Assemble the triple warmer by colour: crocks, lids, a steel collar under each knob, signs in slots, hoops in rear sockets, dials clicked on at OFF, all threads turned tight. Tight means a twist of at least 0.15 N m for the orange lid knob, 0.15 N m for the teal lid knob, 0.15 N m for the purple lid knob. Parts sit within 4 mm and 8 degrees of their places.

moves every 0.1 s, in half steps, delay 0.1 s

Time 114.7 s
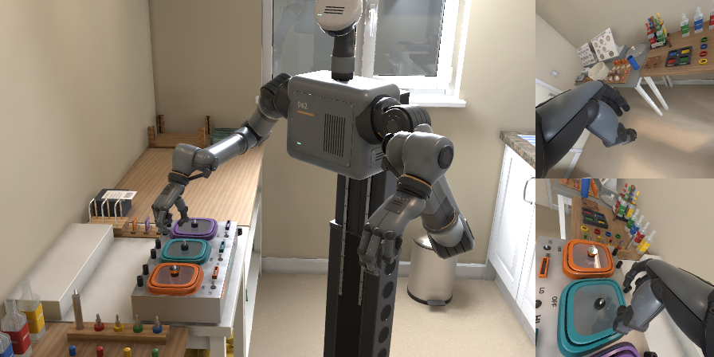C521 R432682628511599491437500422023t517519607i526574609m506544575r487540567e493633726 L556629483500600501571499570036t517480624i526427624m506427624r487460567e609647545

R484506603503472505500
R485508601501474506500
R485512599501474506500e524444532
R487516599501474504500e521458521
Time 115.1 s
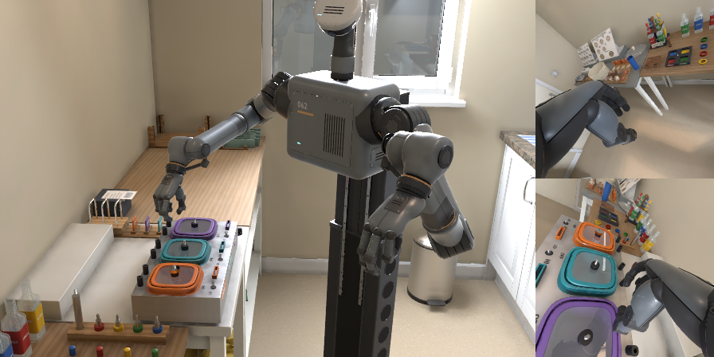C521 R428685653507600495456498410023t517519607i526574609m506544575r487540567e498618736 L555629483500600501571499570036t517480624i526427624m506427624r487460567e609647545

R487520599501472504500
R485524601501472506500
R485530599503474507500
R486536595503474505500
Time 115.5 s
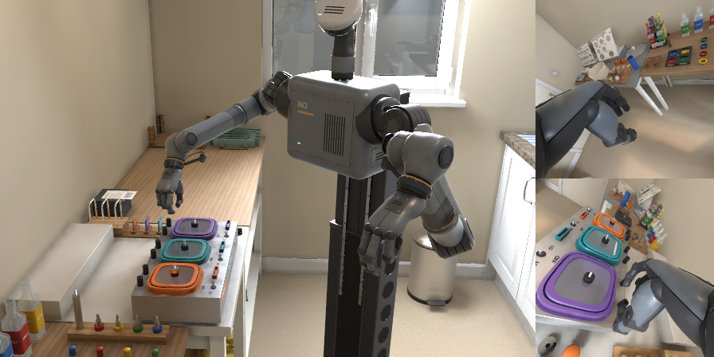C521 R425690673503600497472498404023t517519607i526574609m506544575r487540567e502614738 L555629483500600501571499570036t517480624i526427624m506427624r487460567e609647545

R486544593501474504500
R487554585501476504500
R491564575501480504500
R491570557501484504500
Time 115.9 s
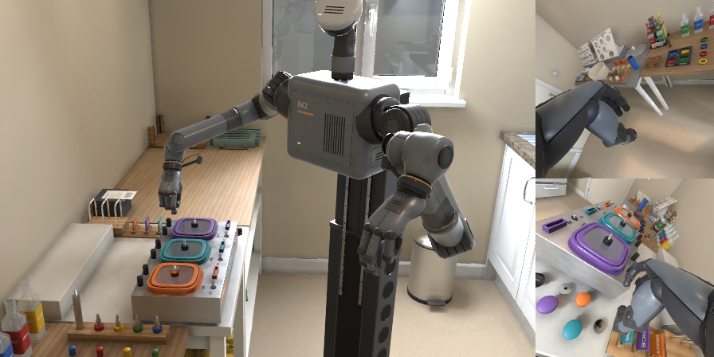C521 R422701691501600498489498401023t517519607i526574609m506544575r487540567e500619736 L555629483500600501571499570036t517480624i526427624m506427624r487460567e609647545

R494568538502490502500
R497550518502494502500
R499530508
R500514502
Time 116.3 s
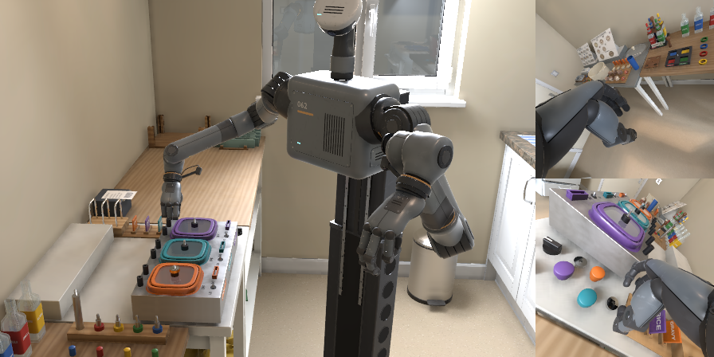C521 R421713697499600498495498400023t517519607i526574609m506544575r487540567e498625733 L555629483500600501571499570036t517480624i526427624m506427624r487460567e609647545

R502504500502500500500
hold
R500498500
hold
hold
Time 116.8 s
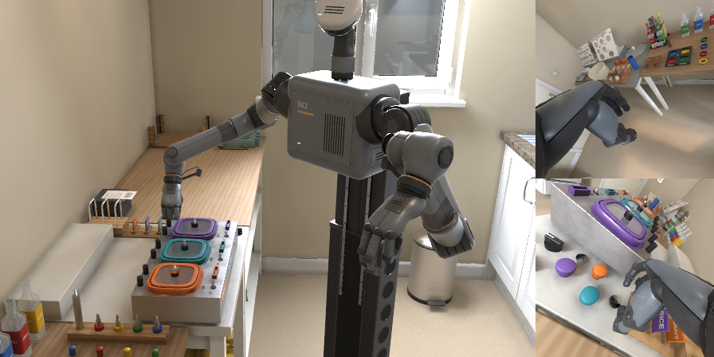C521 R421713697499600499495499400023t517519607i526574609m506544575r487540567e497625732 L555629483500600501571499570036t517480624i526427624m506427624r487460567e609647545

hold
R500514500
R498530500
R498538500
R500538500
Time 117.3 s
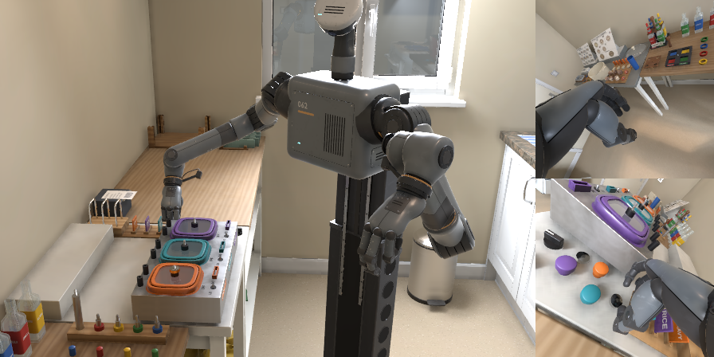C521 R421717697499600499495499400023t517519607i526574609m506544575r487540567e496628730 L556629483500600501571499570036t517480624i526427624m506427624r487460567e609647545

R502530500
R500518500e493504495
hold
hold
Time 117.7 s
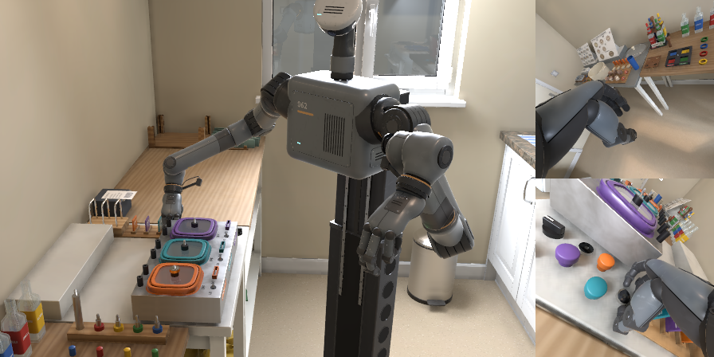C521 R421723697499600499495499400023t517519607i526573609m506544575r487540567e495630729 L555629483500600501571499570036t517480624i526427624m506427624r487460567e609647545

hold
Rt500505500i500495499
hold
Ri500495500
Ri500495500
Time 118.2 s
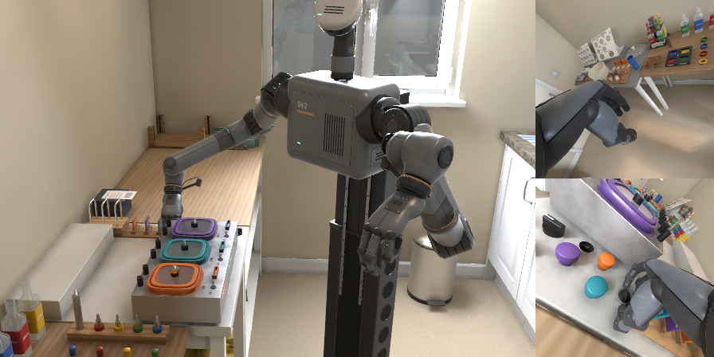C521 R421723697499600499495499400017t517523607i526569609m506544575r487540567e495630729 L555629483500600501571499570036t517480624i526427624m506427624r487460567e609647545

Rt500501500i500495500
Rt500501500i500495500
Rt500503500i500495500
Rt500501500i500500501
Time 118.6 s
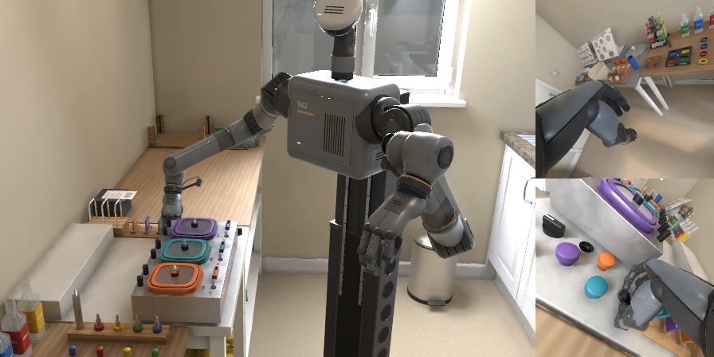C521 R421723697499600499495499400013t517525607i526564609m506544575r487540567e495630729 L555629483500600501571499570036t517480624i526427624m506427624r487460567e609647545

Rt500501499i500499499m500500499r500500499
Rt500503499i500497498m500500497r500500497
hold
Rt500504499i499496498m500500497r500500497
Rm500500497r500500497
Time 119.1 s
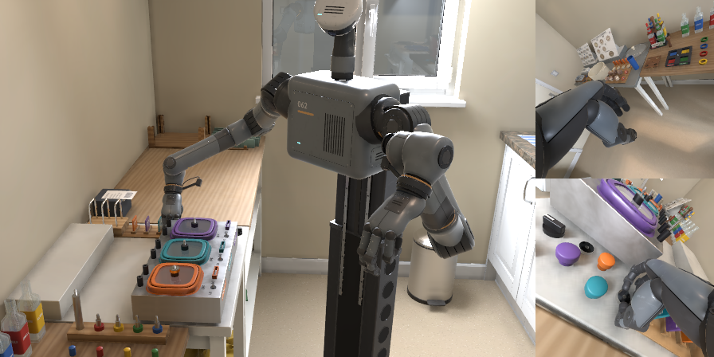C521 R421723697499600499495499400011t517526607i526564609m506544572r487540564e495630729 L555629483500600501571499570036t517480624i526427624m506427624r487460567e609647545

Rm500500497r500500497
Rm500500497r500500497
R500490500t501502499m500500497r500500497
R500472500
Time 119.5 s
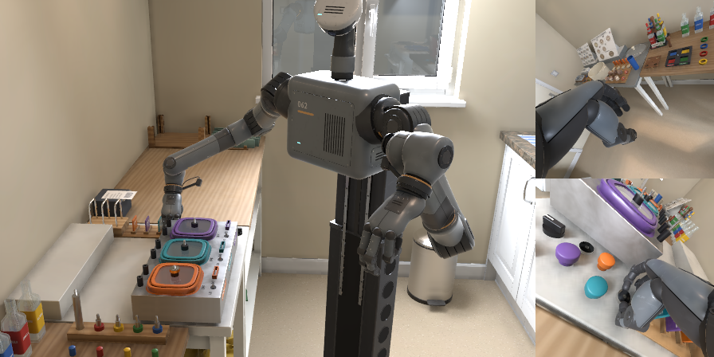C521 R421722697499600499495499400011t517527608i526564609m506544568r487540560e495630729 L555629483500600501571499570036t517480624i526427624m506427624r487460567e609647545

R500454498m500500497r500501498
R503440494
R505428482500498500500
R510420461500494500500
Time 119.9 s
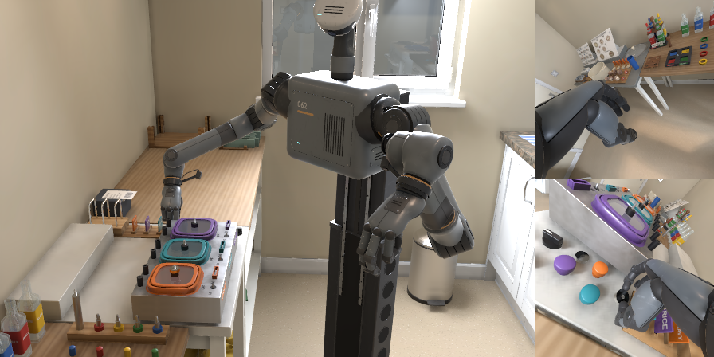C521 R421712696499600499495499400010t518527608i525563608m506544565r487541558e498623734 L555629483500600501571499570036t517480624i526427624m506427624r487460567e609647545

R515422442500492500500e505460519
R517432428498490500500e496466514
R519442416498488498500
R520450410500486498500
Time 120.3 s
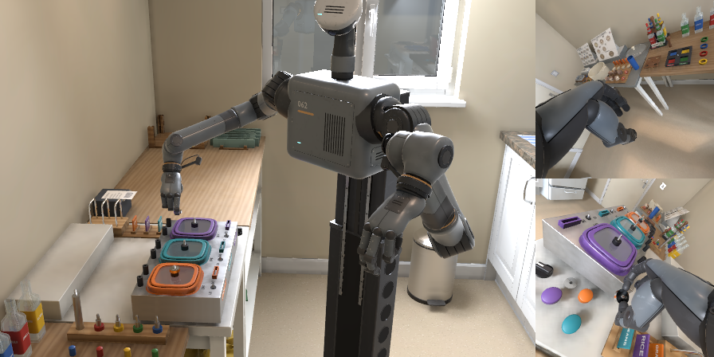C521 R425694680499600499503499400010t518527608i525563608m506544565r487541558e498616737 L556629483500600501571499570036t517480624i526427624m506427624r487460567e609647545

R522456408500486500500
R522462406498486500500
R523468404498486500500
R523474402498486500500e453496487
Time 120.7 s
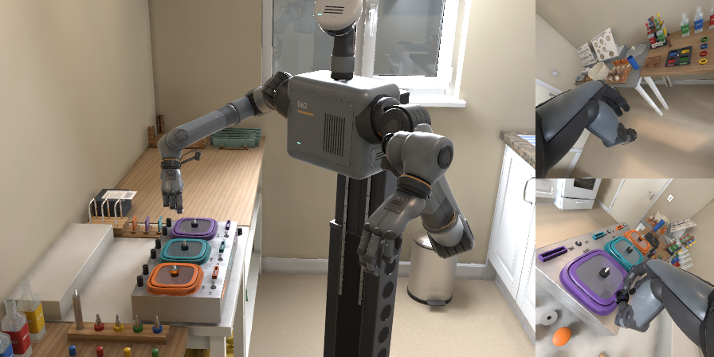C521 R430686659499600499514499401010t518527608i525563608m506544565r487541558e492614736 L556629483500600501571499570036t517480624i526427624m506427624r487460567e609647545

R523478402500486500500
R523482400500486500500
R523490400498486500500
R523496400498486500500
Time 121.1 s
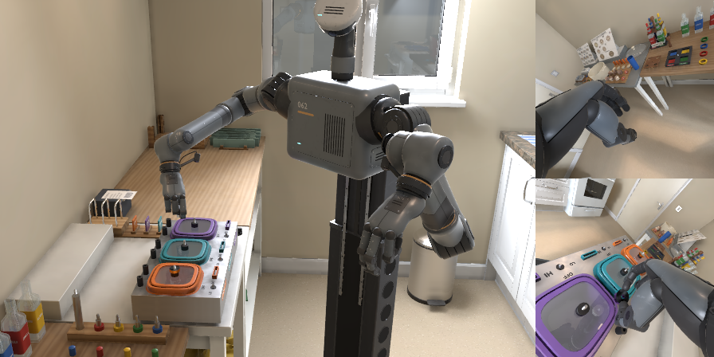C521 R435682640499600499523500403010t518527608i525563608m506544565r487541558e479614730 L555629483500600501571499570036t517480624i526427624m506427624r487460567e609647545

R522506406498486500500
R520520418498488500500t500503499i500495499m500501500r500501500
R513526443498492500500
R506524471
